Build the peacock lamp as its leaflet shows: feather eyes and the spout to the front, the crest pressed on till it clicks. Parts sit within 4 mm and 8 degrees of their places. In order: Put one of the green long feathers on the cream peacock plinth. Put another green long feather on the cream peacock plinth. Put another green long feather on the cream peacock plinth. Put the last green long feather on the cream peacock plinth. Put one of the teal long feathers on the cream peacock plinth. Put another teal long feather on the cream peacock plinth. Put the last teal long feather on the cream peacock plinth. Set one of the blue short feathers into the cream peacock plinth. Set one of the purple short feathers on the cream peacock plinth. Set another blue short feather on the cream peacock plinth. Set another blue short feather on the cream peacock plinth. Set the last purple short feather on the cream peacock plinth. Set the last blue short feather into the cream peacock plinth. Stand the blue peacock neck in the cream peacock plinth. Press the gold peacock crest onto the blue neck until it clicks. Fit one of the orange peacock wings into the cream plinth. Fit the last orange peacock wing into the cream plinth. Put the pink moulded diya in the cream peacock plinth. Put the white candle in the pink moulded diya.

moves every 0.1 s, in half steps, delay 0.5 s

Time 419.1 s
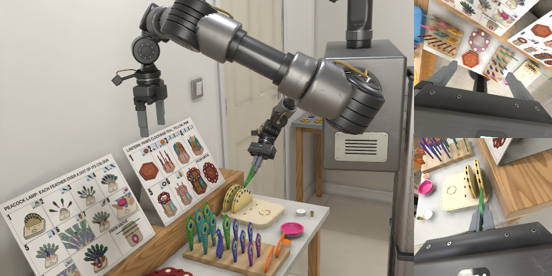C517 R537681697456565439419500559004e597586697 L457587550500600500527500596110e490515498

R491506487
R489508482
R492508485499500502516
R495504490
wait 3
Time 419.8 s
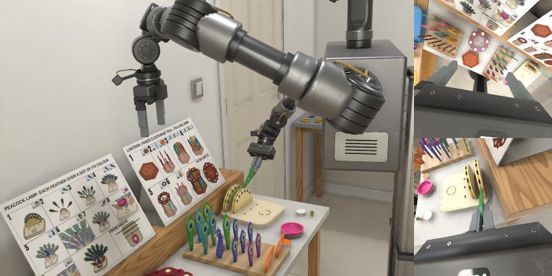C517 R535682696456565439419500559004e596586696 L457587550500600500527500596110e490515498

hold
hold
hold
hold
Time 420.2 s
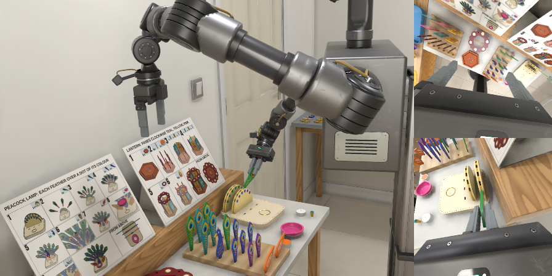C517 R535683694455565438419500558020e596587696 L457587550500600500527500596110e490515498

hold
R501500502
hold
hold
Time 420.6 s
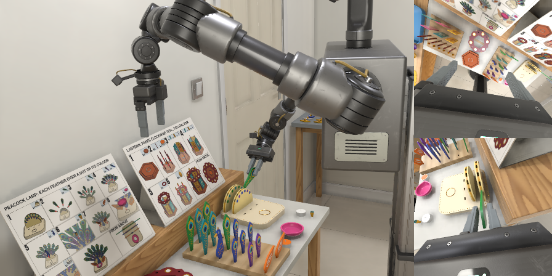C517 R535683694455565438419500558020e596587696 L457587550500600500527500596110e490515498

hold
R514480517
R526458533
R524442532506500495500
R507442504512500493500
R480454461520500489500
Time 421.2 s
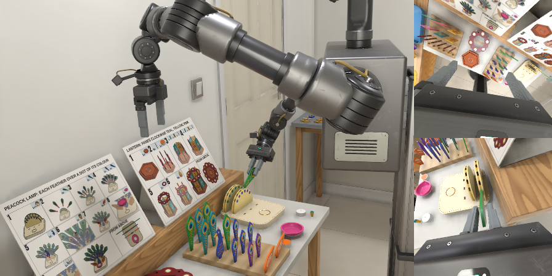C517 R535683695455565438419500559020e596587696 L457587550500600500527500596110e490515498

R460470424525498485500
R447482403527496481500
R445488403527496481500
R443494402526496483500
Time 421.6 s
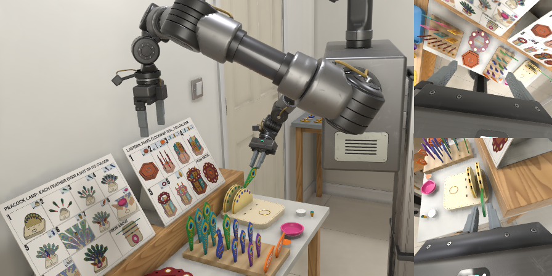C517 R538674700457568441419499559020e600578699 L457587550500600500527500596110e490515498

R443498404525496485500
R443498402525496485500
R443498402523498484500
R442498400523498484500e388496471
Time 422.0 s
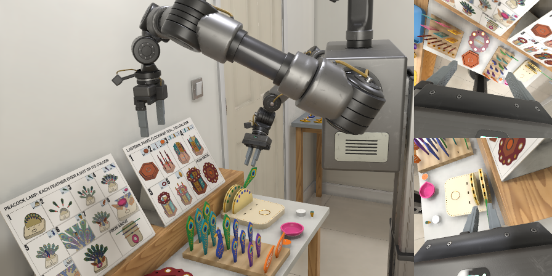C517 R530670683466581453418499558020e600569700 L457587550500600500527500596110e490515498

R444502400523498486500e374492461
R444502400523498486500
R445502405521498485500
R443498402522496483500
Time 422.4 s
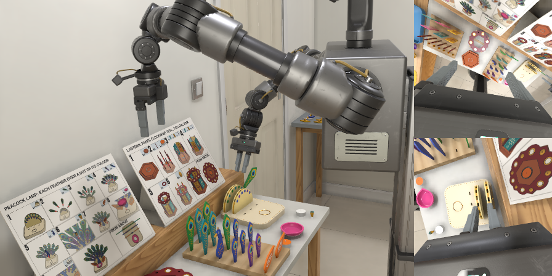C517 R519669665476591467417498555020e585568698 L457587550500600500527500596110e490515498

R445500403522496483500
R443498402523498484500e365492385
R443496402523498486500e378492377
R445494405521498485500e391492368
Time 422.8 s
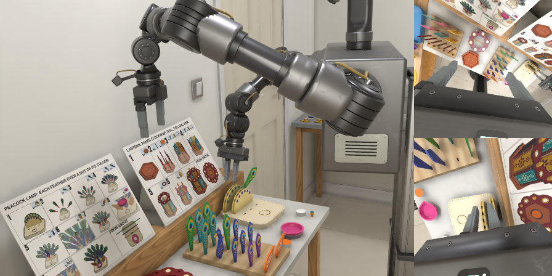C517 R508670645485597481416498554020e560567688 L457587550500600500527500596110e490515498

R449494412519498485500
R460496430516498488500
R473498448512498493500
R487500473
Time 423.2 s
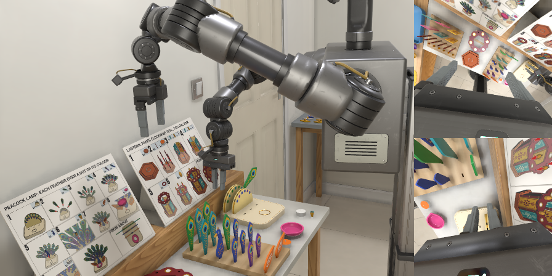C517 R495669624497600497414499552020e534566668 L457587550500600500527500596110e490515498

R494500492502500499500
hold
hold
hold
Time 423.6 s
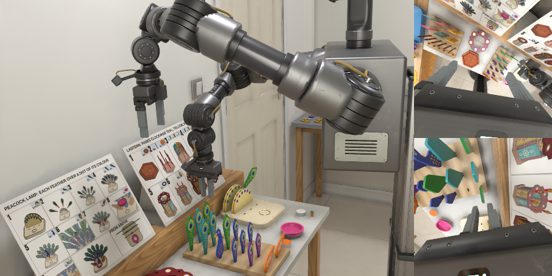C517 R488669612504600507414500551020e520566646 L457588549500600500527500596110e490515498

hold
hold
hold
R502500501
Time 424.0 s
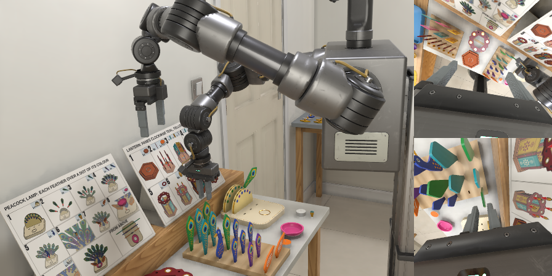C517 R488669611505600508414500551020e519567643 L457587550500600500527500596110e490515498

hold
hold
hold
R502520501
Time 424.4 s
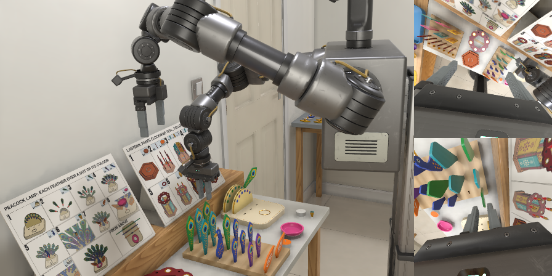C517 R488669611505600508414500551020e519567643 L457587550500600500527500596110e490515498

R503542503500498500500
R503556503
R501554504
R501548502
R503538503
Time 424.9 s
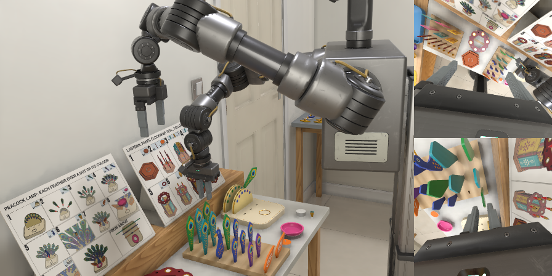C517 R488670611505600508414500551020e519567643 L457587550500600500527500596110e490515498

R502522501
hold
hold
R500500500500500500480
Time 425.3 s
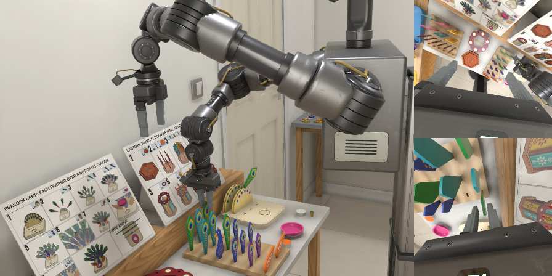C517 R488680612505600508413500550020e519575642 L457588550500600500527500596110e490515498

hold
hold
hold
hold
hold
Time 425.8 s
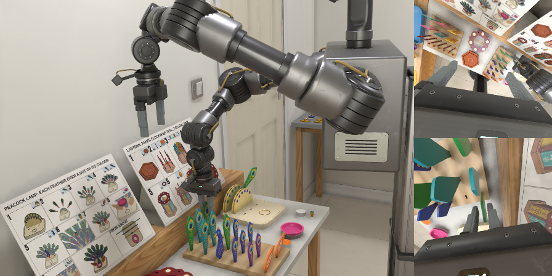C517 R489683612505600508413500550020e520577641 L457587550500600500527500596110e490515498

hold
hold
R500476500
R503452505e501460517
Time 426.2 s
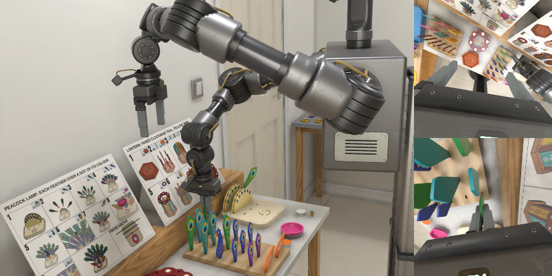C517 R488683612505600508413500550004e520577641 L457587550500600500527500596110e490515498

R512438522497502503500e512450545
R527444543494504505500e530452574
R542452569490504505500e553462603
R552458586488504507500e572464617
R557466598487504509500e587472622
R559470599487504509500e601476617
R559472597485504508500e606478608
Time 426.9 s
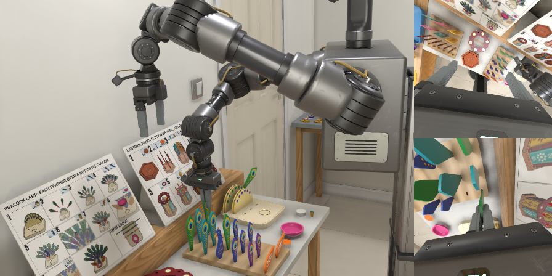C517 R491673616503600506414499551004e522569649 L457588549500600500527500596110e490515498

R559470597485504508500
R562472595487504509500
R562476595488504507500
R561476597488504507500
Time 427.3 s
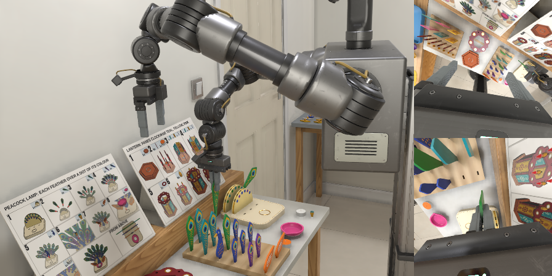C517 R500667631498600499415499553004e538563672 L457588550500600500527500596110e490515498

R561478599488504507500
R557482598490504507500
R550488592490504505500e598494529
R538494576493502504500
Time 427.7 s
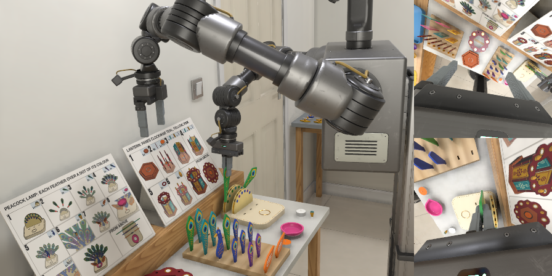C517 R511661650492599490417499555004e562560690 L457588550500600500527500596110e490515498

R526498553494502505500
R512500529
hold
hold
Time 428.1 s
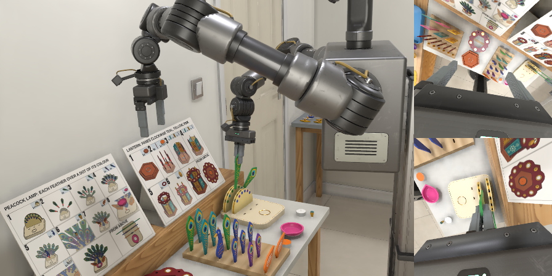C517 R524657671487597481418500558004e585560698 L457587550500600500527500596110e490515498

hold
hold
hold
hold
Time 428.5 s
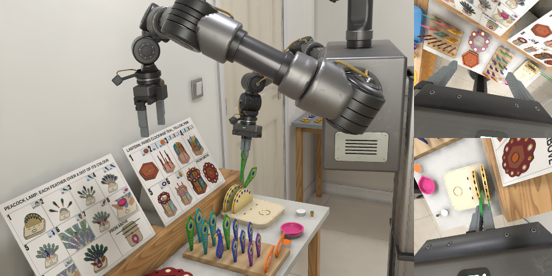C517 R527657679484596479419500559004e592560699 L457587550500600500527500596110e490515498

hold
hold
hold
hold
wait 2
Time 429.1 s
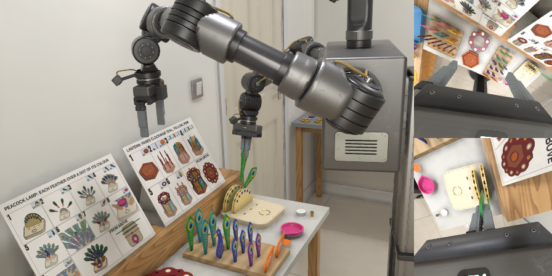C517 R527657678484597479419500559004e592560699 L457587550500600500527500596110e490515498

hold
R490506505
R480514511498500499500
R481518509
R487518502
R495516496
R497512495
hold
R499502498500500500500
hold
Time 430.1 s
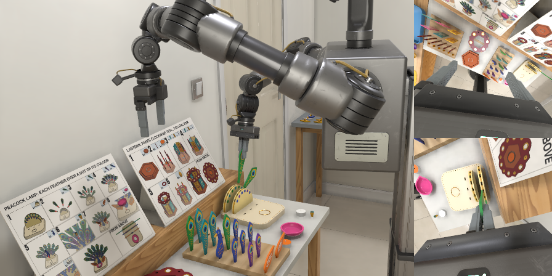C517 R524660680485596478419501559004e588561699 L457588550500600500527500596110e490515498

hold
hold
R499508498
R497514495
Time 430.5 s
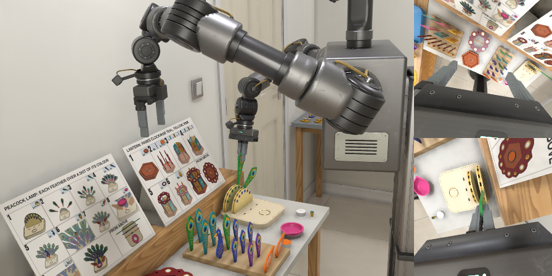C517 R524662680485597479419500559004e587562698 L457587550500600500527500596110e490515498

R496518493
R495516494500500500516
hold
R501504498
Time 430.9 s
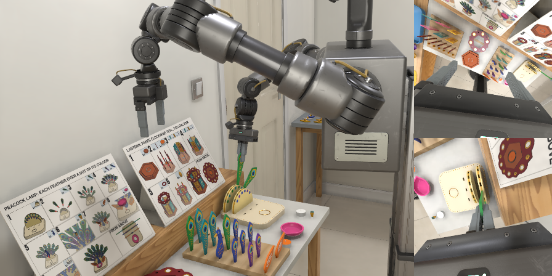C517 R524662679485597479419501559004e586562698 L457587550500600500527500596110e490515498

hold
hold
hold
hold
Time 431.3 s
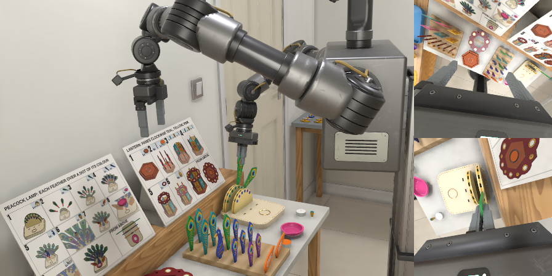C517 R523665678485597479419500559011e584563698 L457587550500600500527500596110e490515498

R505470506
R508440509
R507422498
R503430474e516468503
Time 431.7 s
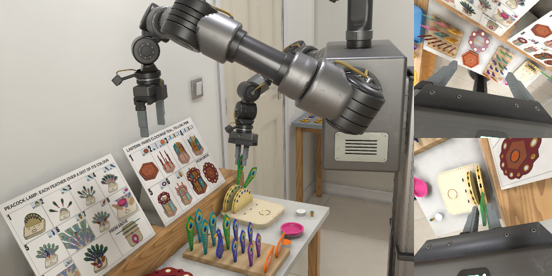C517 R523665678485597479419500559020e585563698 L457587550500600500527500596110e490515498

R493456438501498498500e488476499
R481484407502498499500e460486493
R474506390502496499500
R475514386
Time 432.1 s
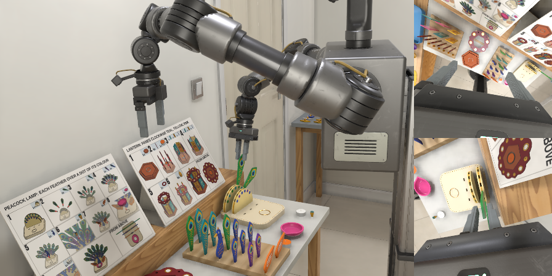C517 R524656679485596479419500559020e589560699 L457588550500600500527500596110e490515498

R477520387501496498500
R479522387501498498500
R478526389502496499500e404512459
R478526389502496499500e400514452
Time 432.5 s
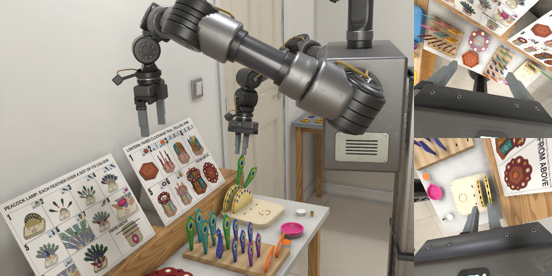C517 R521652661486597480418500557020e583557698 L457587550500600500527500596110e490515498

R476528389502496499500e400520443
R478528389502496499500e403526438
R478528389502496499500e402526428
R478526389502496499500e406524422
